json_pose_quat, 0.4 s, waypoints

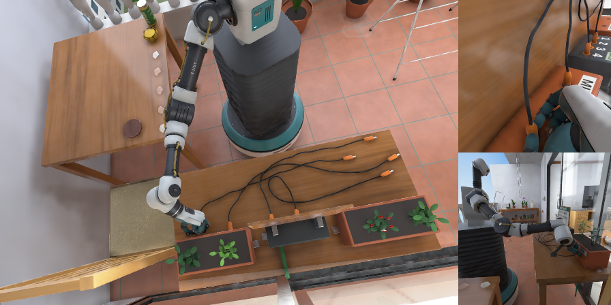R 601 -595 50, 68 -37 -63, 27 93 -26, 2, tips 20 35 106, 18 60 108, 7 45 63, -11 43 56, -22 41 51. Base. Camera 749 -345 1020, -36 1 -93, 46 87 -17
{"arm": {"position": [0.601, -0.595, 0.050], "rotation": [0.392, 0.073, 0.900, -0.176], "gripper": 0.002, "thumb": [0.020, 0.035, 0.106], "index": [0.018, 0.060, 0.108], "middle": [0.007, 0.045, 0.063], "ring": [-0.011, 0.043, 0.056], "little": [-0.022, 0.041, 0.051]}, "base": [0.000, 0.000, 0.000]}

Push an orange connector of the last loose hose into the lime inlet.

{"arm": {"position": [0.599, -0.596, 0.048], "rotation": [0.395, 0.074, 0.898, -0.178], "gripper": 0.010, "thumb": [0.019, 0.028, 0.107], "index": [0.017, 0.065, 0.108], "middle": [0.007, 0.044, 0.065], "ring": [-0.011, 0.042, 0.057], "little": [-0.021, 0.041, 0.052]}, "base": [0.000, 0.000, 0.001]}
